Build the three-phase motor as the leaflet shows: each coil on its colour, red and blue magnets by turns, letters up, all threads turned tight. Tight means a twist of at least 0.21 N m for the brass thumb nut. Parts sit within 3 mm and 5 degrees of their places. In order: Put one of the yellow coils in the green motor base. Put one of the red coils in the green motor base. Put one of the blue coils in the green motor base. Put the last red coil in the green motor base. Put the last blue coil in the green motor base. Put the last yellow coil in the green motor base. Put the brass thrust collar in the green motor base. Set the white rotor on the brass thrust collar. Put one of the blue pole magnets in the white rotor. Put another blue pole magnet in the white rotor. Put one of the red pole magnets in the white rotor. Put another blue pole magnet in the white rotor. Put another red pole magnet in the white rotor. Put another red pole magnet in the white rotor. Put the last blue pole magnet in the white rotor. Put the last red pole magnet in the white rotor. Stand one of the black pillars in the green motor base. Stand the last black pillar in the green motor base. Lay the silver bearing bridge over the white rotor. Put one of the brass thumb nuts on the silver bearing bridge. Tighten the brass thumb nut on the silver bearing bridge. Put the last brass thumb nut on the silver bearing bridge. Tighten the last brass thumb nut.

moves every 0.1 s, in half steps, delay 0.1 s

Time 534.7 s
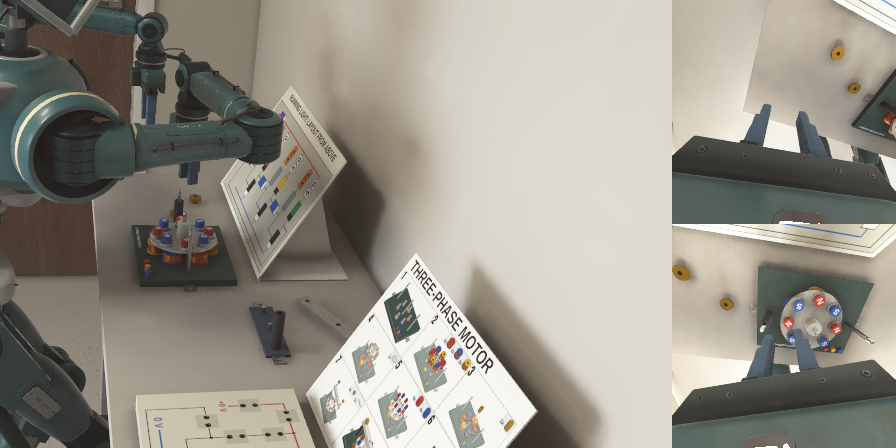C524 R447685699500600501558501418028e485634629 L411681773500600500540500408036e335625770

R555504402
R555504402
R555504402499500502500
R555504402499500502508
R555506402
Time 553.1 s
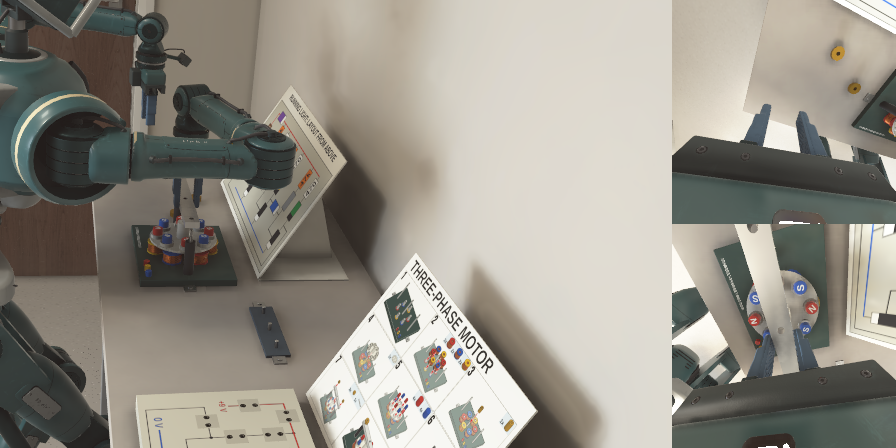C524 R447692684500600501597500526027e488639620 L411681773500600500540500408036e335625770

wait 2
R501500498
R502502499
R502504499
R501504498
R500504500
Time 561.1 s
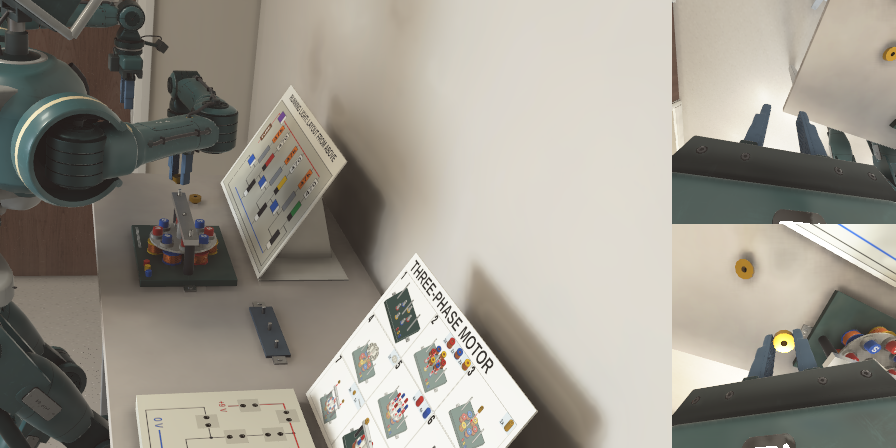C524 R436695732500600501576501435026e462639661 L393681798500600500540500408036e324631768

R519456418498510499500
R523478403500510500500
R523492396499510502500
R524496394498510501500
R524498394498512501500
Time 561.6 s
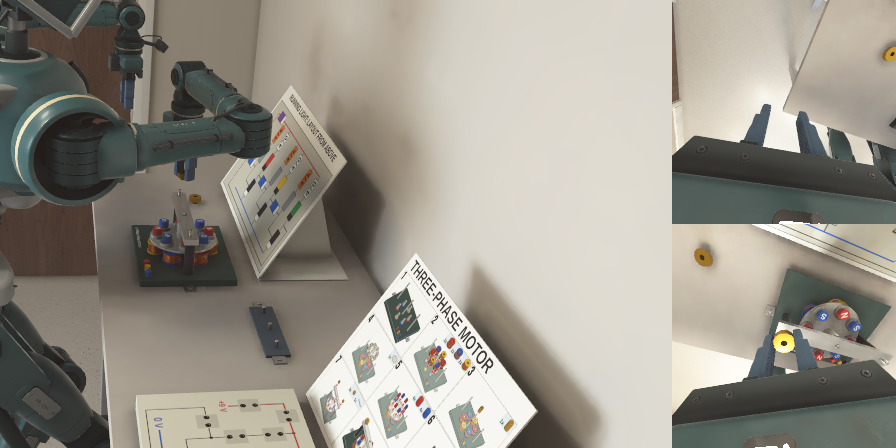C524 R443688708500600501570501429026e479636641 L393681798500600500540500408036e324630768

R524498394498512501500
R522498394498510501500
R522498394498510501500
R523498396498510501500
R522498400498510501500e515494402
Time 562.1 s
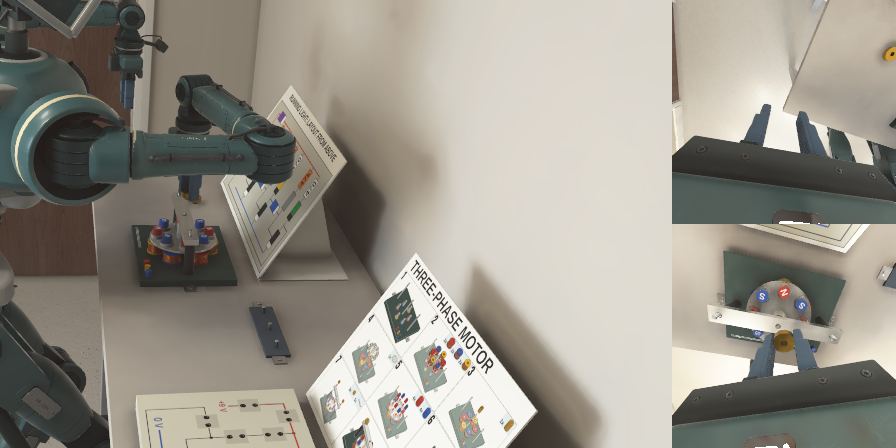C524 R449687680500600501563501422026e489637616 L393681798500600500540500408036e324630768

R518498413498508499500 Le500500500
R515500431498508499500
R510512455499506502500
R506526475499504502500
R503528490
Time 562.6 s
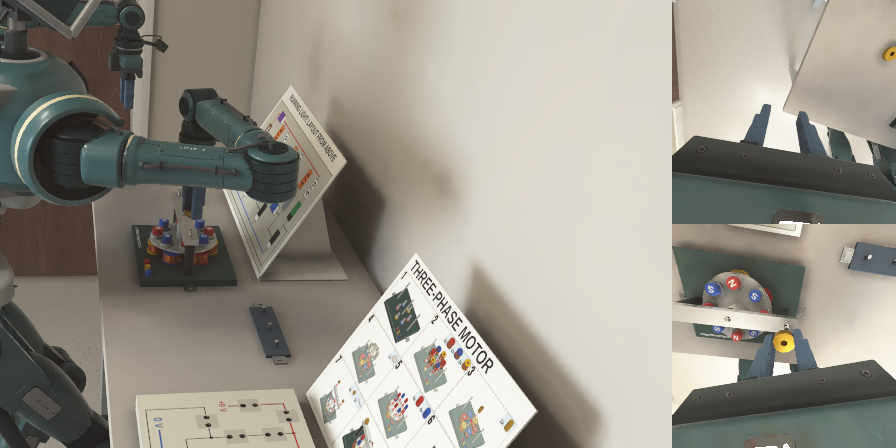C524 R453689664499600501558501418026e490637599 L393681798500600500540500408036e324630768

R501524498
R500514500
hold
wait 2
R500500500
R501504502
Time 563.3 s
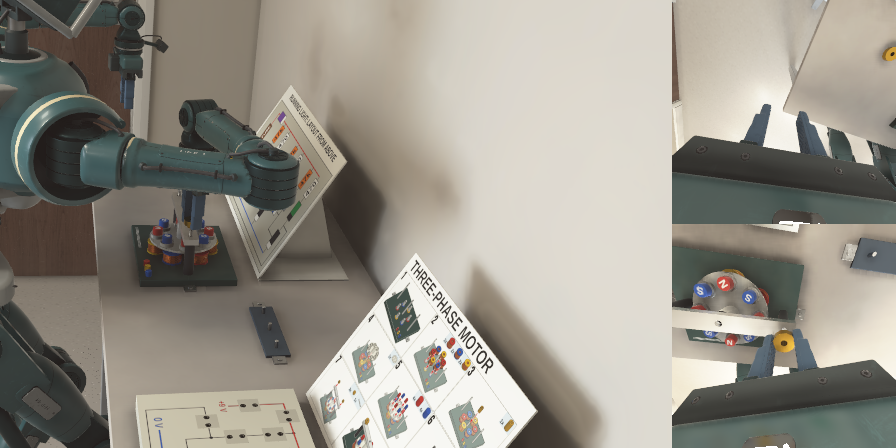C524 R453692664499600500558501418026e490638598 L393681798500600500540500408036e324630768

R501508502
R500510500
R500510500
R500510500
R500510500
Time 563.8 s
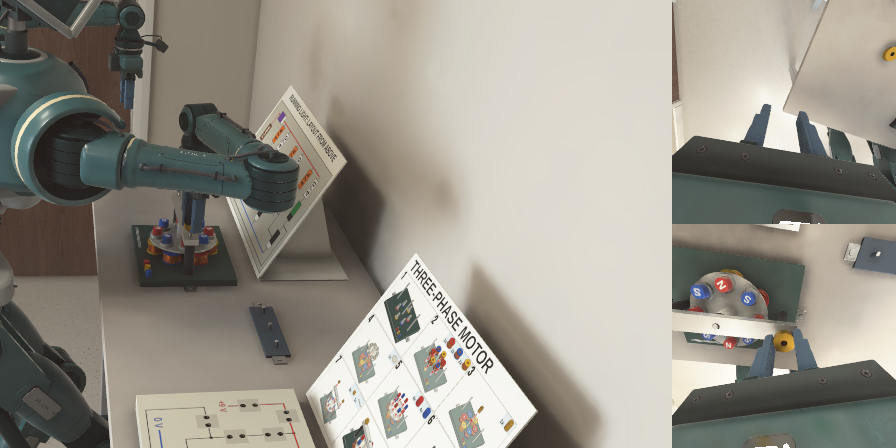C524 R453695664499600500557501418026e490640598 L393681798500600500540500408036e324630768

R500510500
R500510500
R500510500
R500512500
R500500500
hold
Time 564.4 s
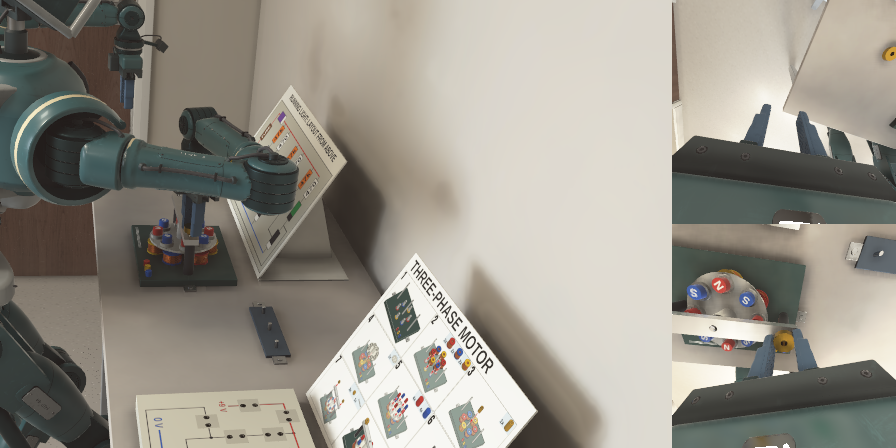C524 R453696664499600500558501418026e490641598 L393681798501600500540500408036e324630768

hold
hold
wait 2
R500500500500536500500
R500500500501572498500
R500500500501586498500
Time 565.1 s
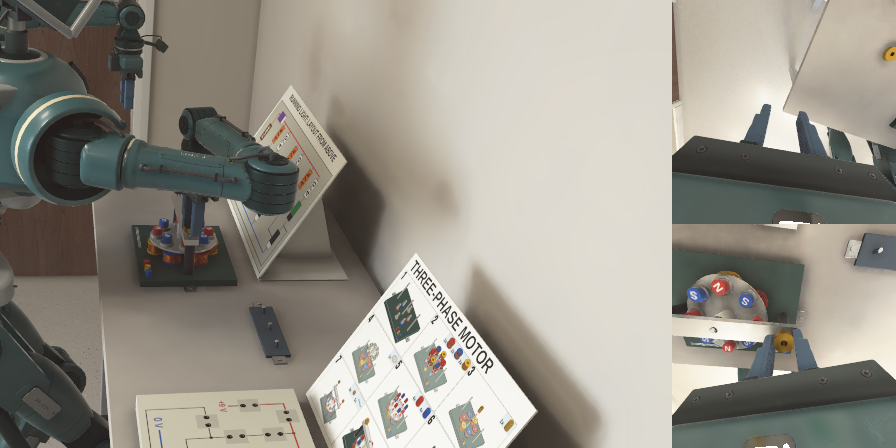C524 R453696664499600500542501409026e490641598 L393681798500600500540500408036e324630768

R500500500500586500500
R500500500501586498500e499496504
R499500502501586498500
R499500502500586500500
R499500502500580500500
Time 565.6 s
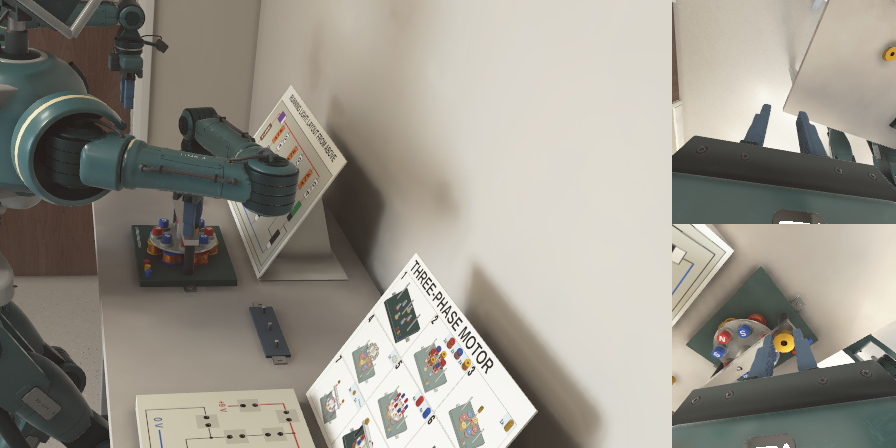C524 R453696664499600501465500406026e490641598 L393681798500600500540500408036e324630768

R499500502501552498500
hold
hold
hold
R499500502500500500511
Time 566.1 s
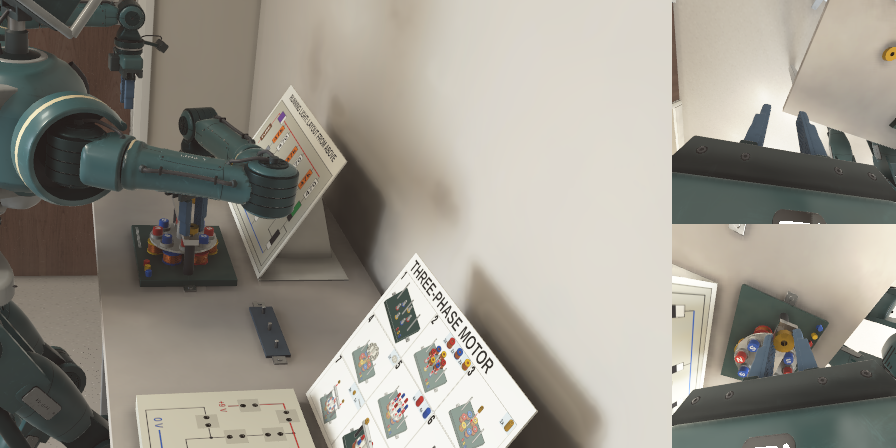C524 R453696664499600501438500422026e490642598 L393681798500600500540500408036e324630768

hold
hold
hold
R500500500500474500500
R500500500500430500500
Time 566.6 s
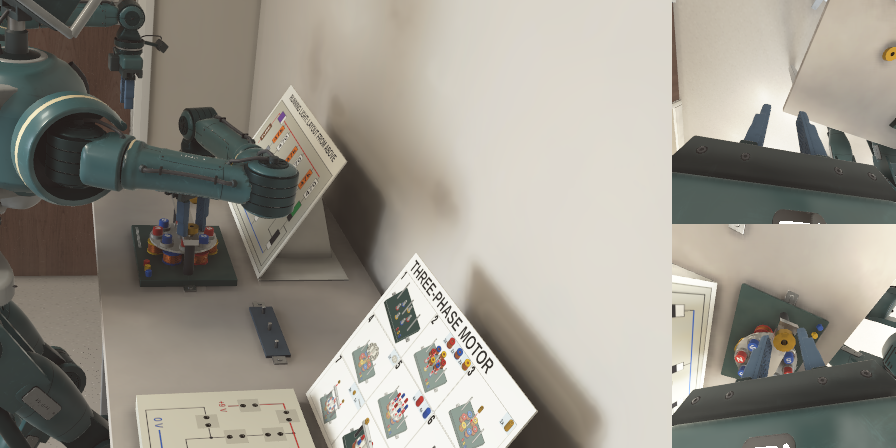C524 R453696664499600501439500420037e490642598 L393681798500600500540500408036e324630768

R500500500500398500500e499494504
R500500500500388500500
R500500500500386500500
R501500498499386502500
R500500500499386502500e500496500
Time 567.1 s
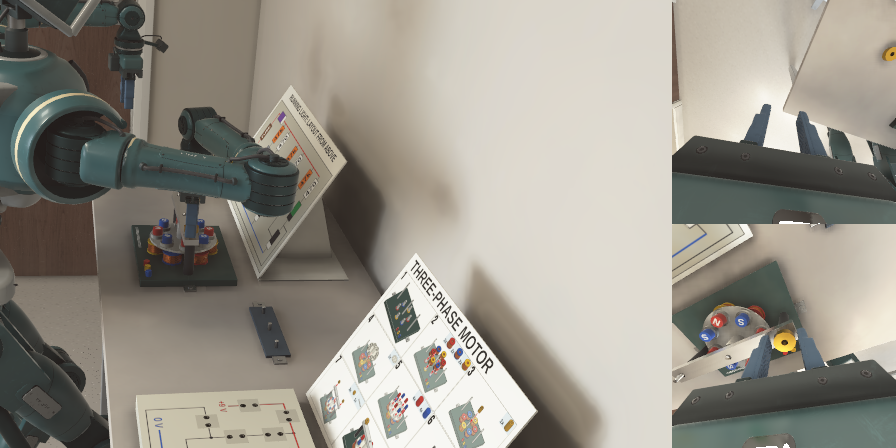C524 R453696664500600501529501404037e490641598 L393681798500600500540500408036e324630768

R500500500500386500500
R500500500500386500500
R500500500500386500500
R500500500500388500500
R500500500500388500500e502490501
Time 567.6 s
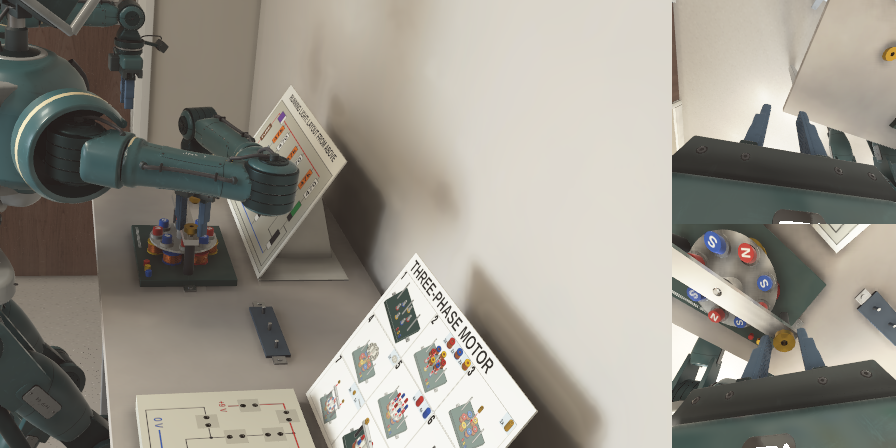C524 R453696664500600501597501477037e490641598 L393681798500600500540500408036e324629768

R500500500499386502500
R500498500499386502500
R500498500500386500500
R500502500500386500500
R500500500500386500500e500496500
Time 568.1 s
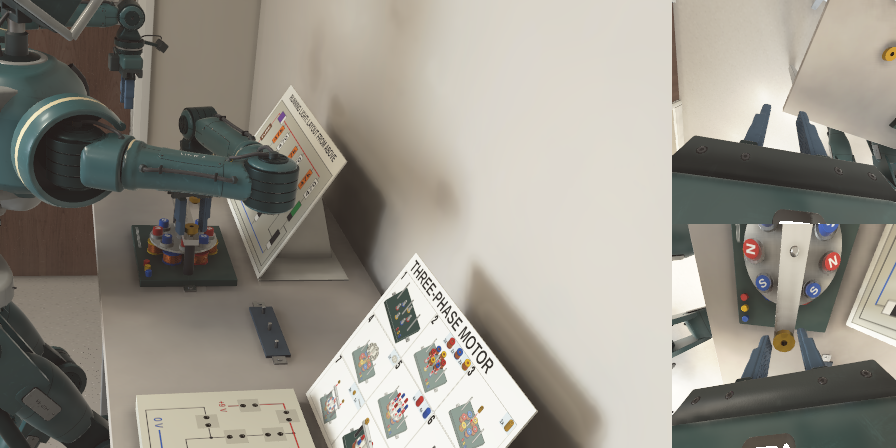C524 R453696664500600500569500573037e490640599 L393681798500600500540500408036e324631768

R502500501500386500500
R500500500500386500500
R500502500499386502500
R500500500499386502500e500498500
R500500500499388502500
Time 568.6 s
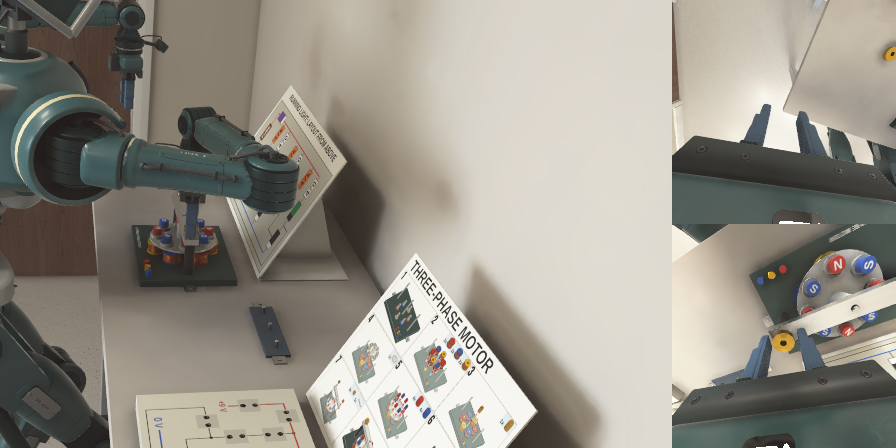C524 R453696664499600500471500596037e490640599 L393681798500600500540500408036e324630768

R500500500502388501500
R500500500502386501500e501492498
R501500498500386500500
R500500500500386500500
R500500500499410502500
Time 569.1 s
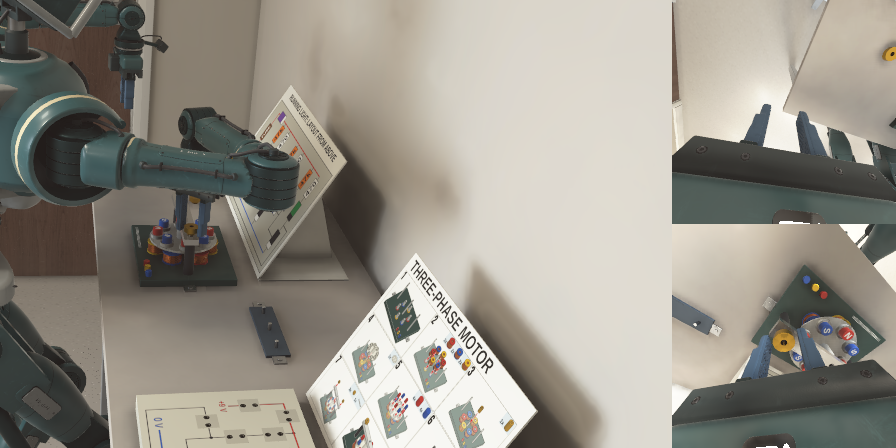C524 R453696664500600500403500523037e490639598 L393681798500600500540500408036e324630768

R500500500499456502500
hold
hold
R500502500500500500463
hold
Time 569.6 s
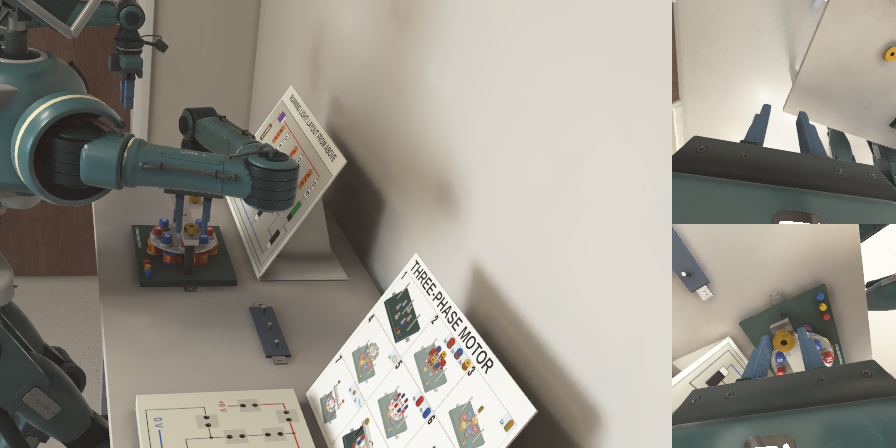C524 R453696664499600500400499493037e490639598 L393681798500600500540500408036e324630768

R500500500
hold
hold
hold
R500500500500508500500
R500500500501546498500
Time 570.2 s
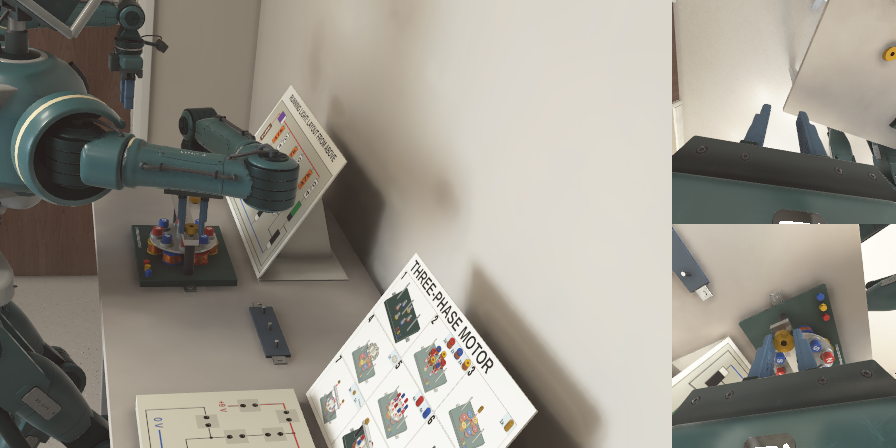C524 R453696664499600500400499494026e490639598 L393681798500600500540500408036e324630768

R500500500501588498500
R500500500501610498500e499498502
R500500500501614498500
R500498500499614498500
R500498500499614498500
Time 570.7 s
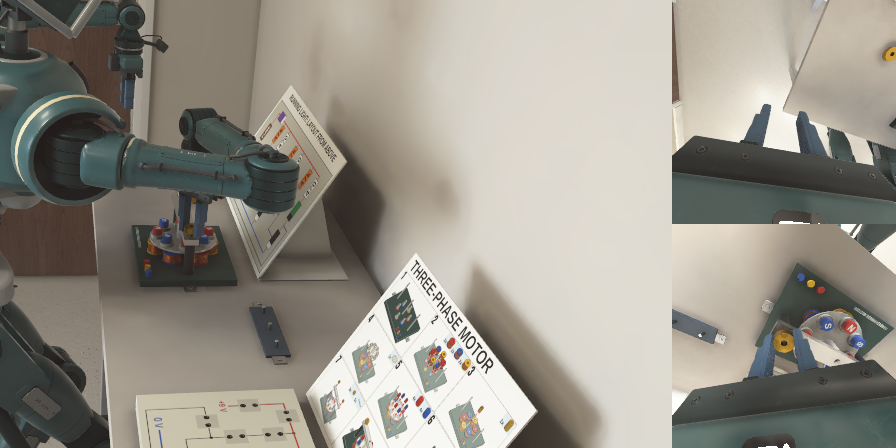C524 R453696664499600501429499571026e490640598 L393681798500600500540500408036e324630768

R500498500499614498500e501494502
R500498500499614498500
R500498500499614498500
R500498500498614499500
R500498500498614499500
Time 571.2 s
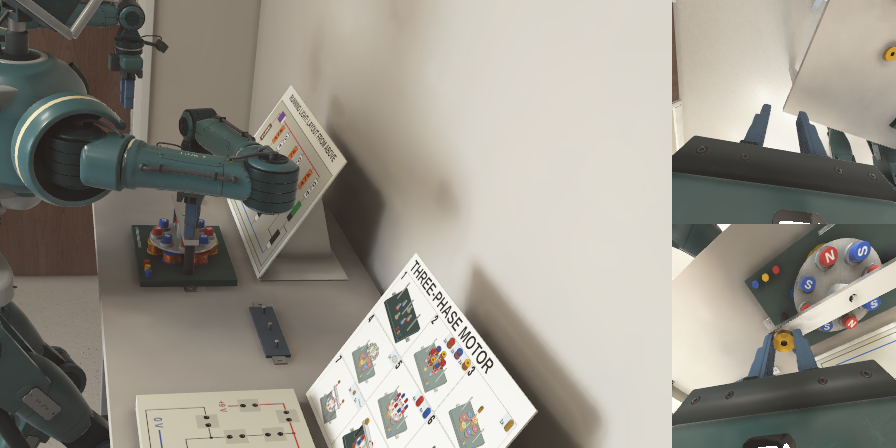C524 R453696664499600501526499597026e490640598 L393681798500600500540500408036e324630768

R500498500498614499500e501494504
R499498502498614499500
R499498502498614499500
R499498502498614499500
R499498502498612499500
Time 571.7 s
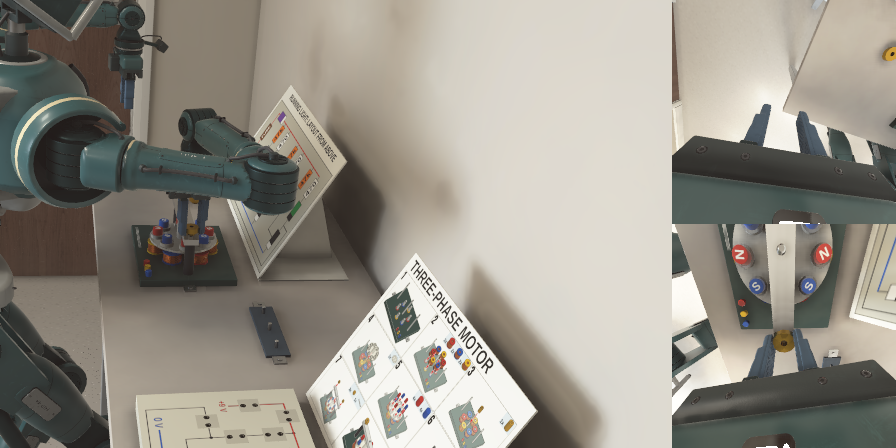C524 R453696664499600501597500526026e490641598 L393681798500600500540500408036e324631768

R499498502498612499500
R499498502500614500500e500496500
R499498502500614500500
R499498502501616498500
R499498502501614498500
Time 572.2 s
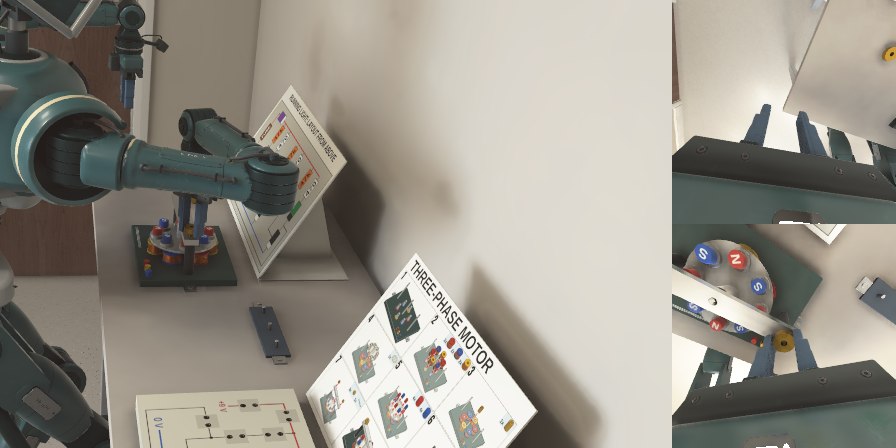C524 R453697664499600501571501429026e490641598 L393681798500600500540500408036e324630768

R500498500498614499500
R500498500498614499500e499498504
R500498500499614498500 Le500500500
R500498500499614498500e501496504
R500498500498606499500
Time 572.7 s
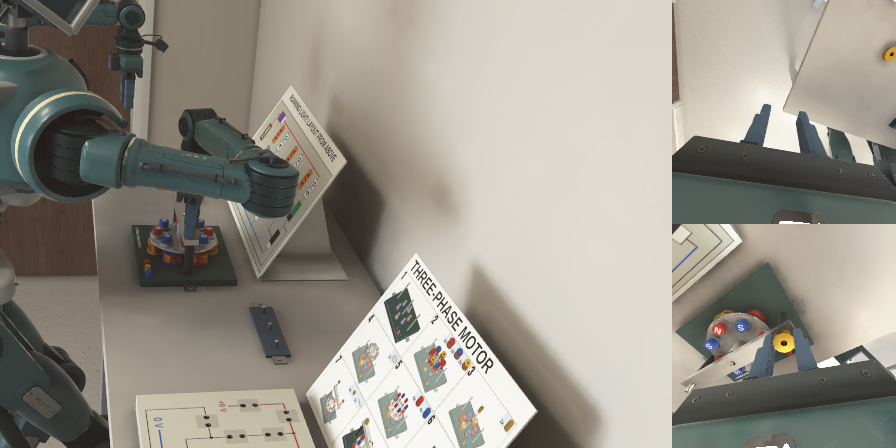C524 R453697664499600501474501403026e490642598 L393681798500600500540500408036e324630768

R500498500500568500500
hold
R500498500498504499500
hold
hold
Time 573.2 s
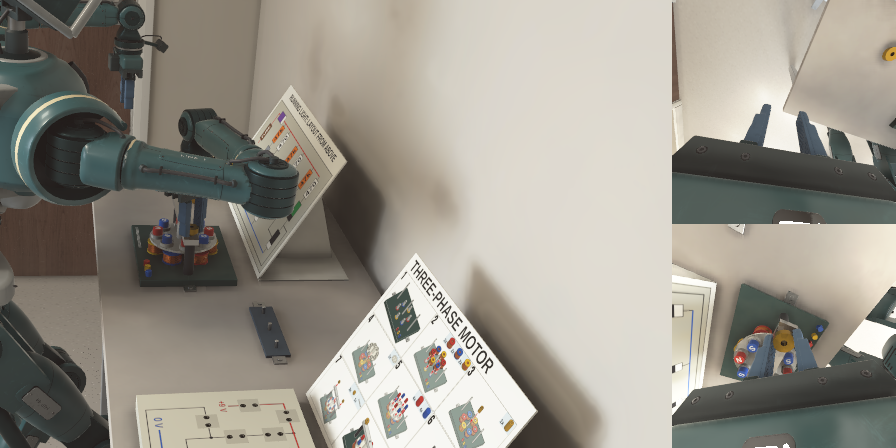C524 R453697664499600501438500421026e490642598 L393681798500600500540500408036e324630768

hold
hold
R500496500
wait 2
R500496500500500500511
hold
R500498500
hold
R500500500498474499500
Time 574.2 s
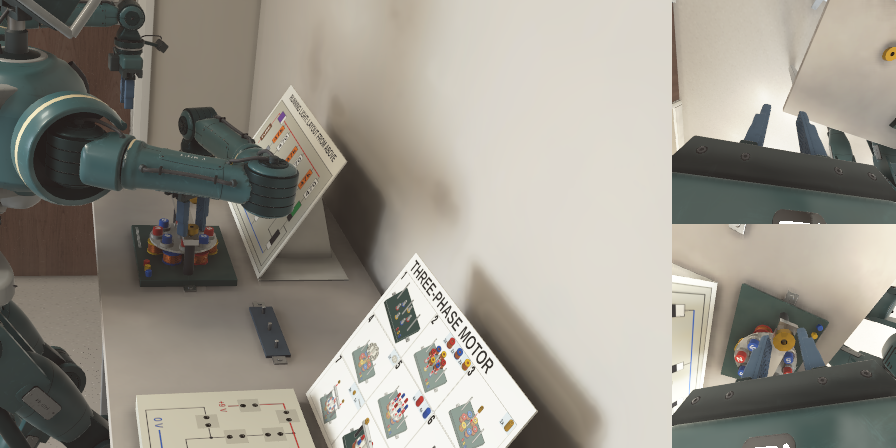C524 R453696664499600501438500421037e490642598 L393681798500600500540500408036e324630768

R500500500500430500500
R500500500500400500500
R500500500500388500500e499496502
R500500500499386502500
R500500500499386502500
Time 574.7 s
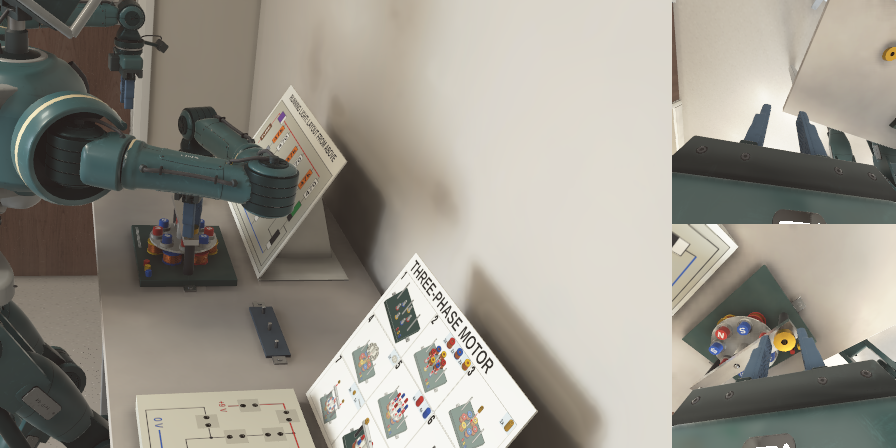C524 R453696664500600501508501400037e490641598 L393681798500600500540500408036e324630768

R501502498499386502500
R500500500500386500500e502490501
R500500500500386500500 Le500504500
R500498500500386500500
R500498500500386500500
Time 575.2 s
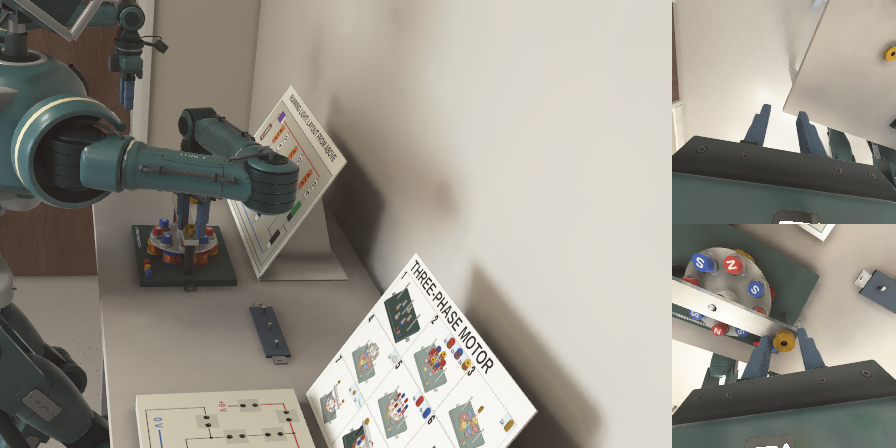C524 R453696664500600500590500457037e490639598 L393681798501600500540500408036e324630768

R500502500499388502500
R500500500499388502500
R500500500500386500500
R500500500500386500500
R500500500500386500500
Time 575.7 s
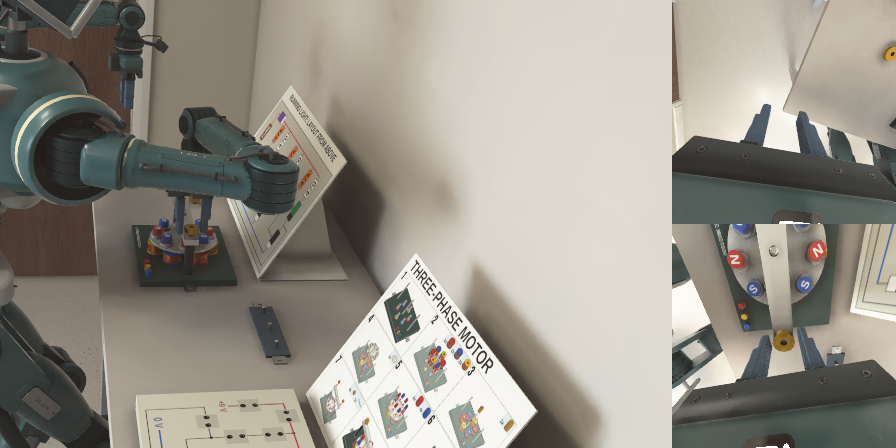C524 R453696664500600500582500557037e490640599 L393681798500600500540500408036e324630768

R500500500499386502500e500496500
R500500500499386502500
R500500500500386500500
R500500500502386501500
R500500500502388501500
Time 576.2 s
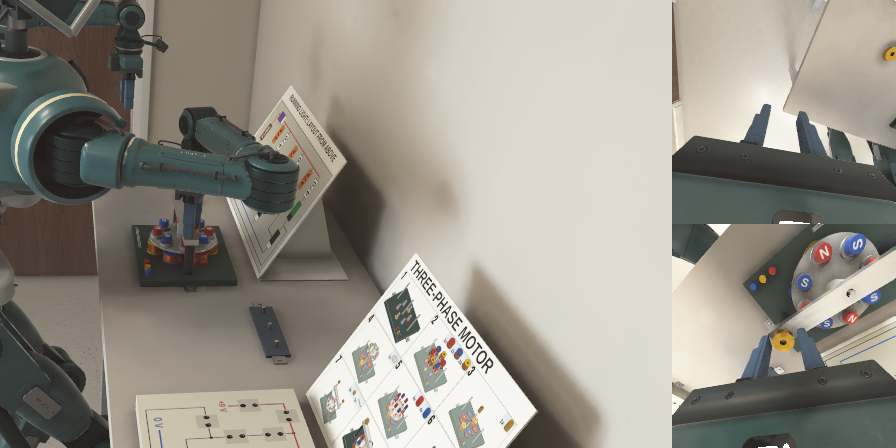C524 R453696664500600500492500600037e490640598 L393681798500600500540500408036e324630768

R500500500500386500500e502492501
R500500500500386500500
R500498500499386502500
R501500498499386502500
R500502500500386500500
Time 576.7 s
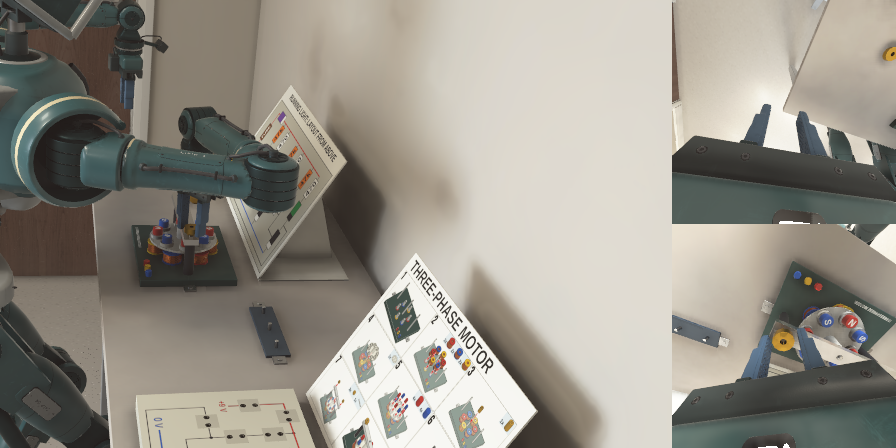C524 R453696664499600500410499543037e490640598 L393681798500600500540500408036e324631768

R500500500500412500500e502492501
R500500500500456500500
R500502500
hold
hold
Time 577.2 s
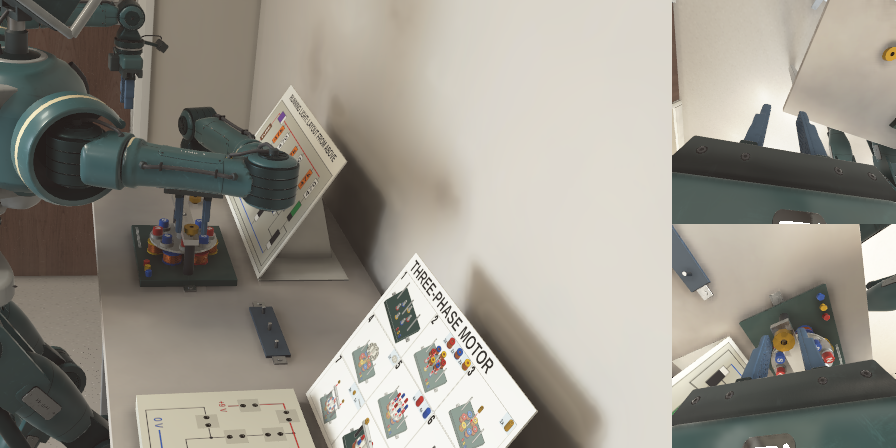C524 R453696664500600500400500493037e490639599 L393681798500600500540500408036e324630768

R500500500500500500463
hold
hold
hold
R500500500500508500500
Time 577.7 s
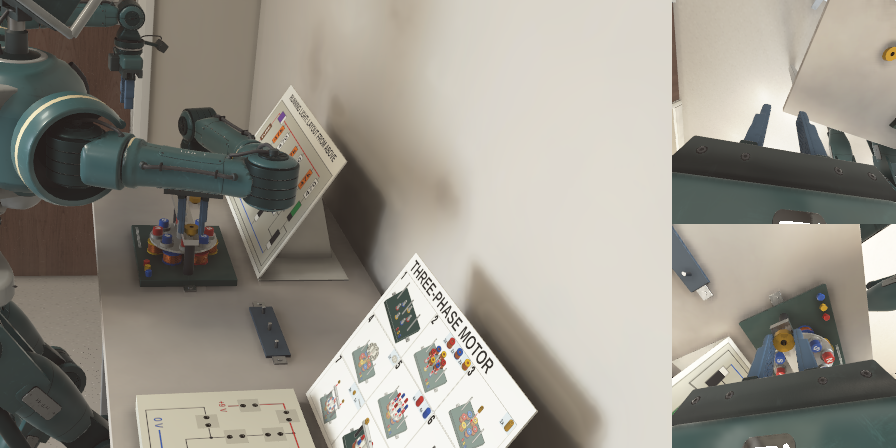C524 R453696664500600500400500493026e490639599 L393681798500600500540500408036e324630768

R500500500500548500500
R500500500500590500500
R500500500500610500500
R500500500501612498500
R500500500501612498500e499496502
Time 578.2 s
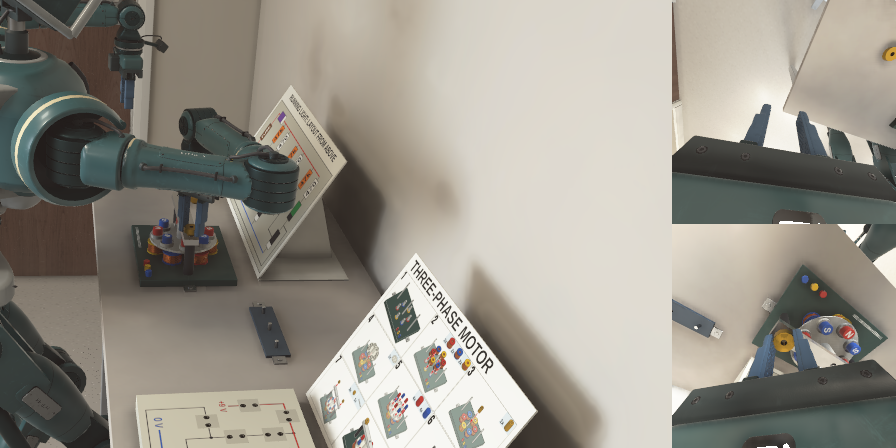C524 R453696664499600500422499563026e490640598 L393681798500600500540500408036e324630768

R500500500501614498500
R500498500501614498500
R500498500499614498500
R500498500499614498500
R500498500499614498500e501494502
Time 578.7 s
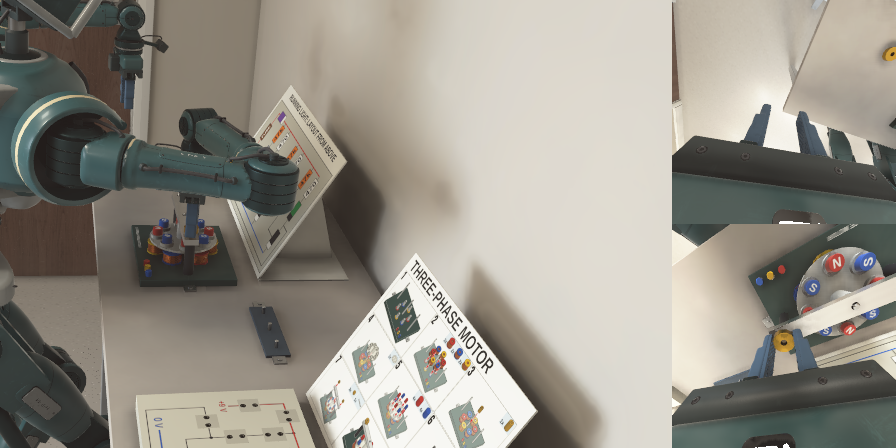C524 R453696664499600501516499599026e490641598 L393681798500600500540500408036e324630768

R500498500498614499500
R500498500498614499500
R500498500498614499500
R499498502498614499500
R499498502498614499500e501494502
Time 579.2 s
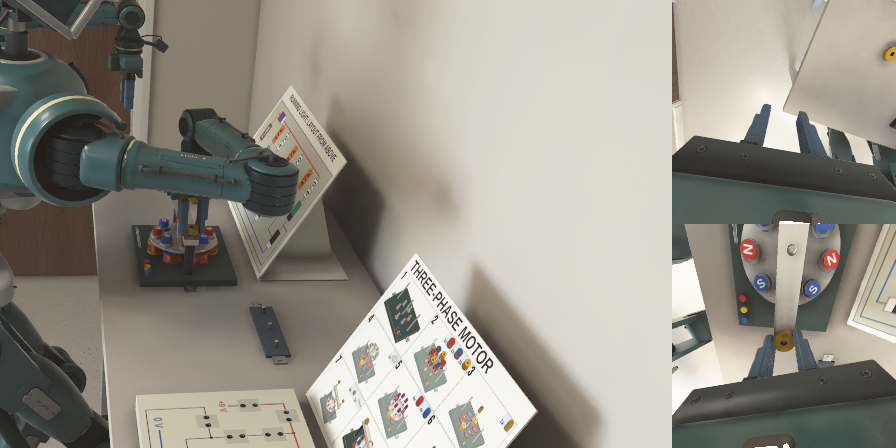C524 R453696664499600501593500536026e490641598 L393681798500600500540500408036e324630768

R499498502498614499500
R499498502498614499500
R499498502498614499500
R499498502500614500500
R499498502501614498500e499500502
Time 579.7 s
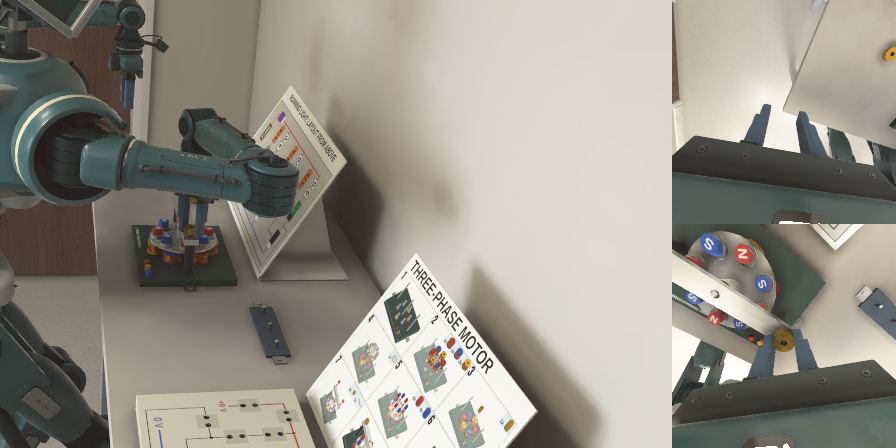C524 R453697664499600501578501437026e490642598 L393681798500600500540500408036e324630768

R500498500499614498500
R500498500501614498500
R500498500499614498500e501498502
R500498500498612499500
R500498500498614499500
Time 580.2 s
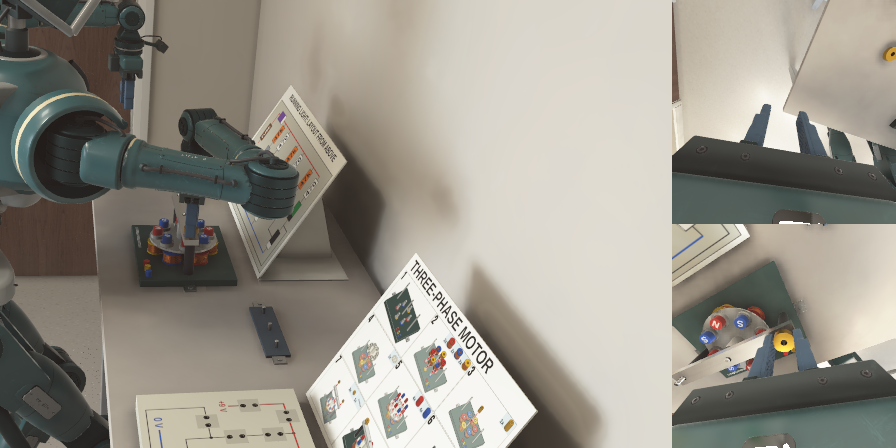C524 R453697664499600501485501401026e490642598 L393681798500600500540500408036e324630768

R500498500499606498500
R500498500498568499500e501492502
R500498500498526499500
hold
hold
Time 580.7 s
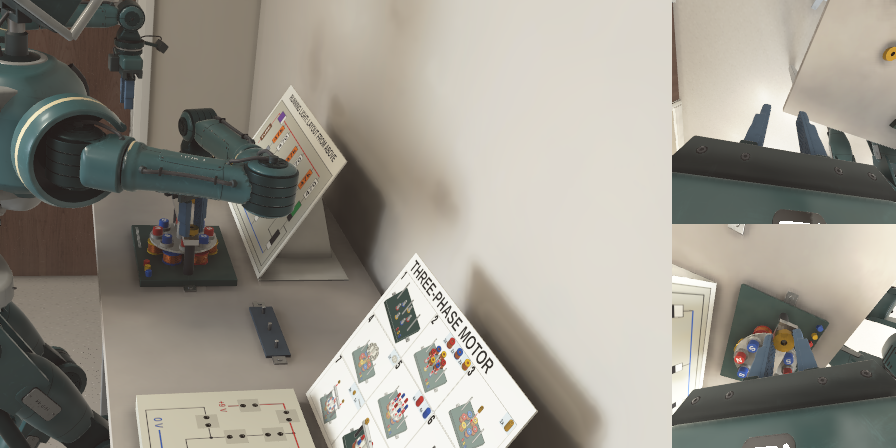C524 R453697664499600501438500422026e490642598 L393681798500600500540500408036e324631768

R500498500500500500511
hold
hold
hold
R500500500498492499500
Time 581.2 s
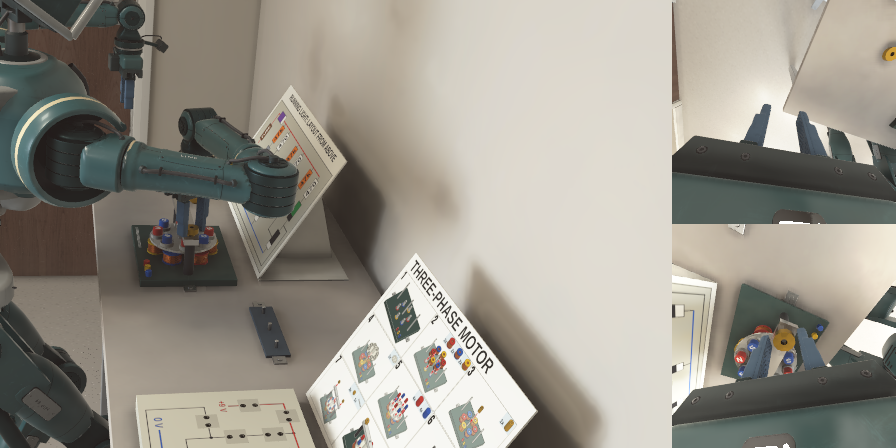C524 R453696664499600501438500422037e490642598 L393681798500600500540500408036e324631768

R500500500500454500500
R500500500500410500500
R500500500500390500500
R500500500499386502500
R500500500499386502500
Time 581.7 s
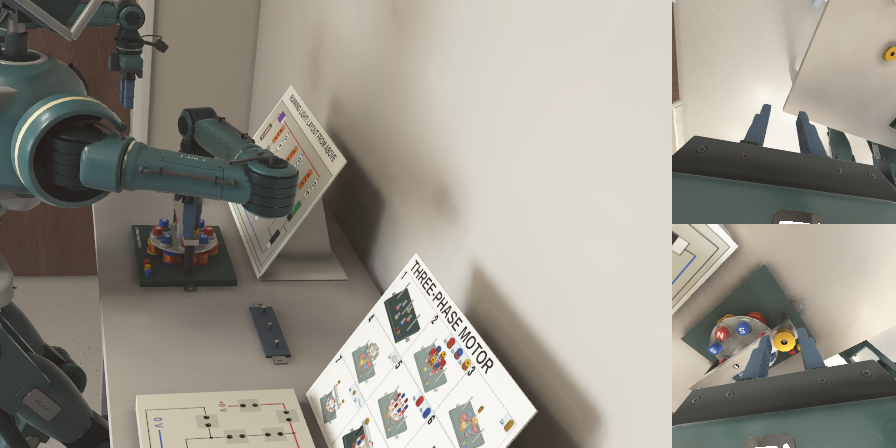C524 R453696664499600500508500400037e490642598 L393681798500600500540500408036e324631768

R500500500500388500500e499494502
R500500500500388500500
R500500500500386500500
R500502500499386502500
R500500500499386502500e500496500
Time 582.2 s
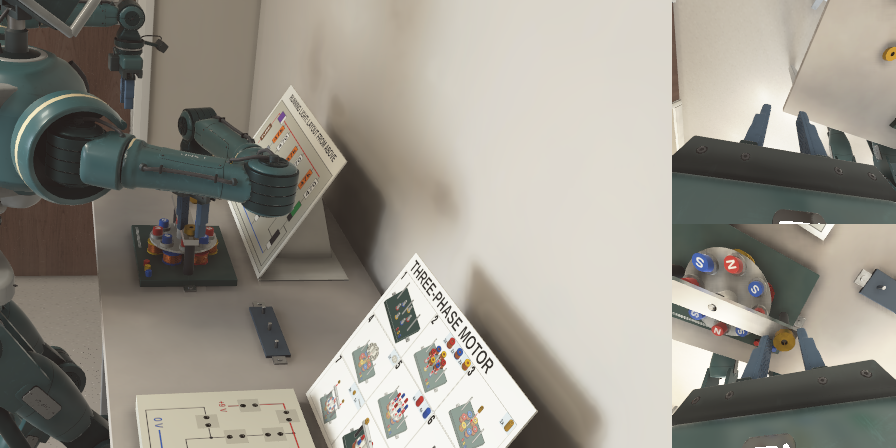C524 R453696664499600500590501457037e490642598 L393681798500600500540500408036e324630768

R500500500500386500500
R500500500500386500500
R500500500500386500500
R500498500499386502500
R500500500499386502500e502490499
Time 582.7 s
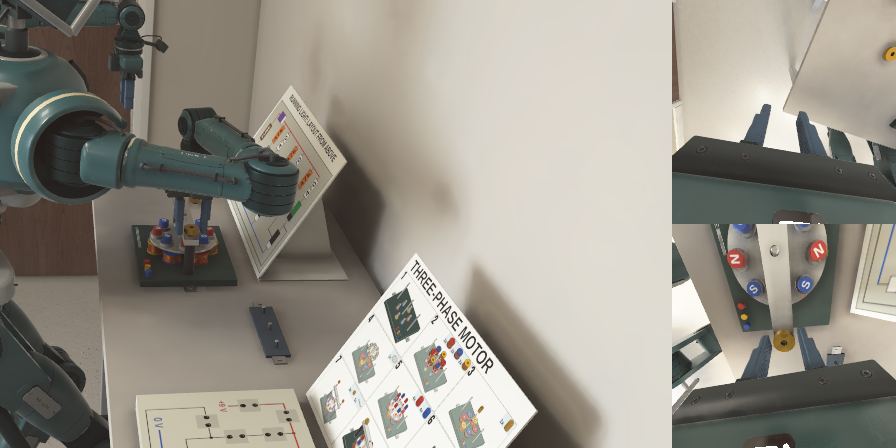C524 R453696664499600500582500557037e490641599 L393681798500600500540500408036e324630768

R500500500500386500500
R500498500500386500500
R500498500502386501500
R500502500499386502500
R502500501500386500500e501494498
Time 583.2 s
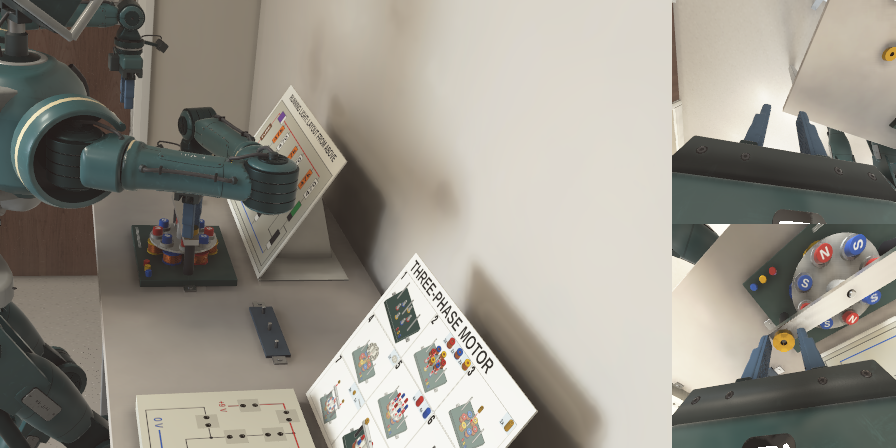C524 R453696664499600500492500600037e490641598 L393681798500600500540500408036e324631768

R500500500500388500500
R500500500500388500500
R500502500499386502500
R500500500499386502500
R500500500499386502500e502492499
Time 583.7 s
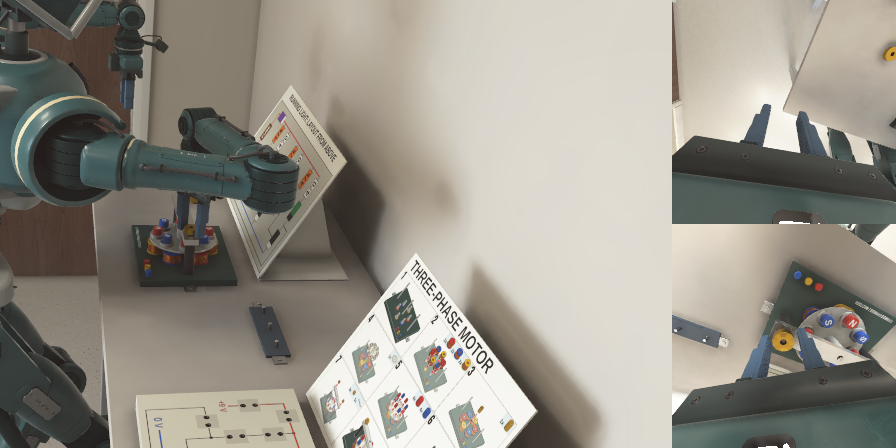C524 R453696664499600500410499543037e490640599 L393681798500600500540500408036e324631768

R500500500502394501500
R500500500502434501500
R500502500500474500500
hold
hold
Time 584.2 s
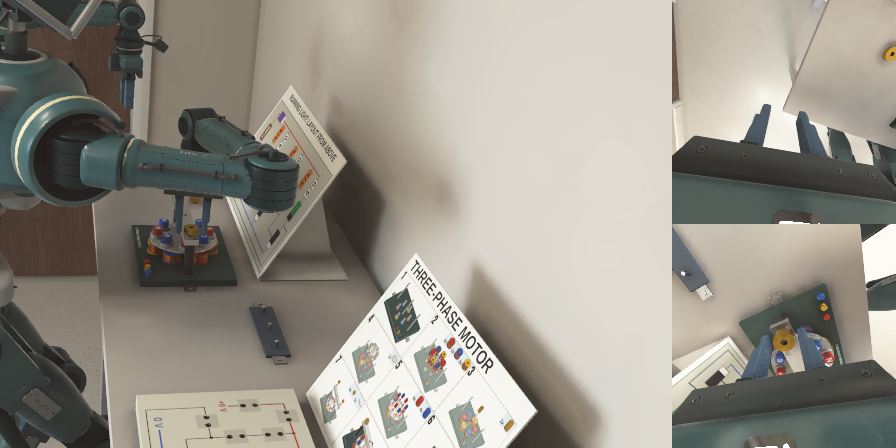C524 R453697664500600500400500493037e490639599 L393681798500600500540500408036e324630768

R500500500500502500463
hold
hold
hold
R500500500500508500500
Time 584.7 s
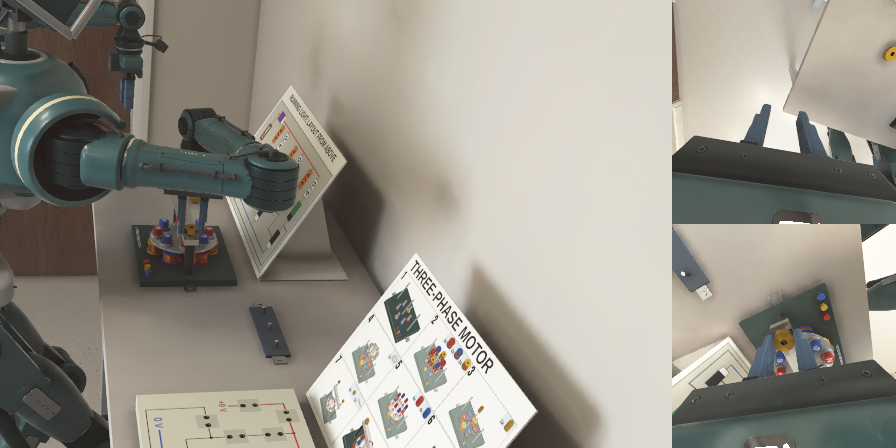C524 R453697664500600500400500493026e490639599 L393681798500600500540500408036e324630768

R500500500500546500500
R500500500500588500500
R500500500500610500500
R500500500500614500500e501496498
R500500500501614498500
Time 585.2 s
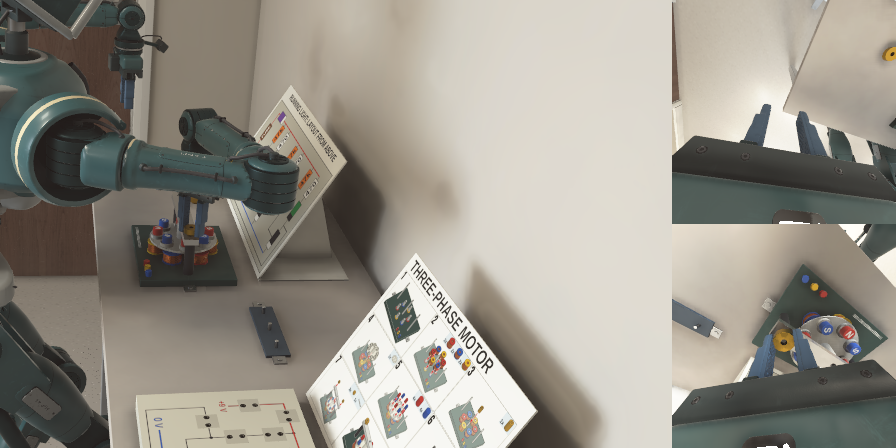C524 R453697664499600501422499563026e490640598 L393681798500600500540500408036e324631768

R500500500499614498500
R498500499500612500500
R498500499501612498500
R498500499498614499500
R498500501498614499500e501498504
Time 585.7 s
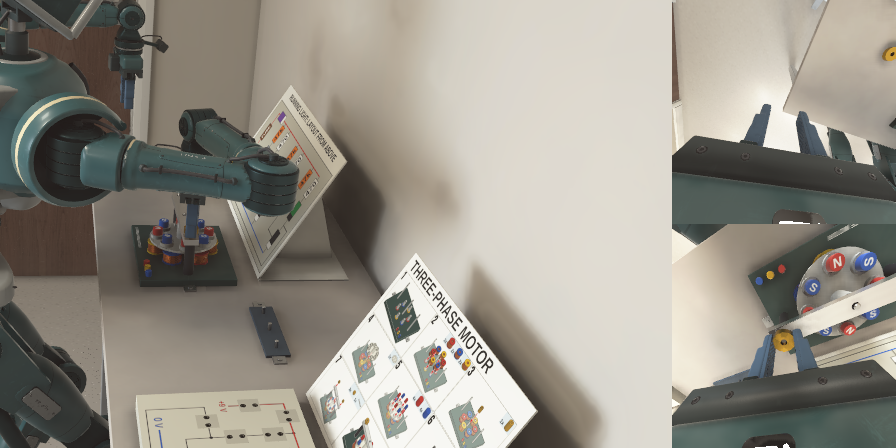C524 R453697664499600501515499599026e490641598 L393681798500600500540500408036e324631768

R499500502498614499500
R499498502498614499500
R499498502498614499500
R499498502498614499500e501496502
R499498502498614499500
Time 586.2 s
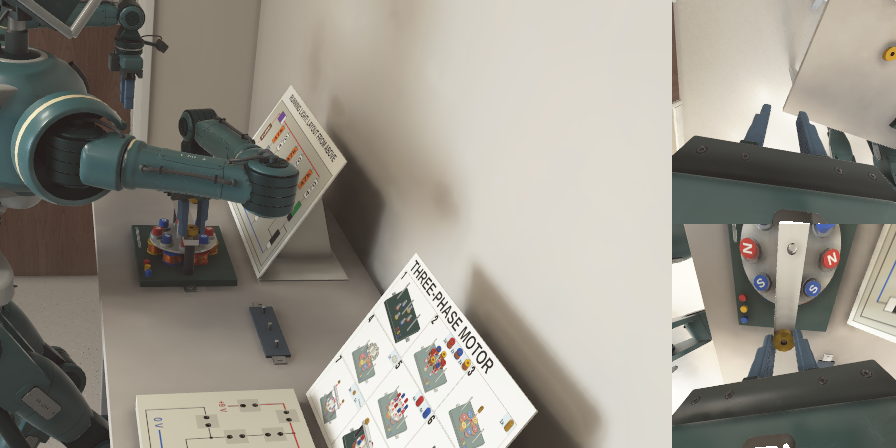C524 R453697664499600501593500536026e490641598 L393681798500600500540500408036e324630768

R499498502498614499500
R499498502501614498500
R499498502501614498500
R501498502501614498500e499498504
R501498502499614498500
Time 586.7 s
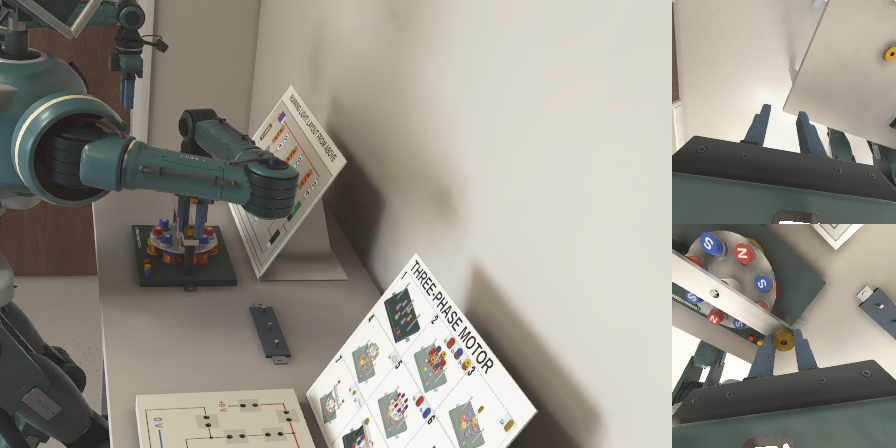C524 R453697664499600501578501437026e490642598 L393681798500600500540500408036e324630768

R501498502499614498500
R501498502499614498500e500498506
R501498502499614498500
R502498501499614498500
R502498501499614498500
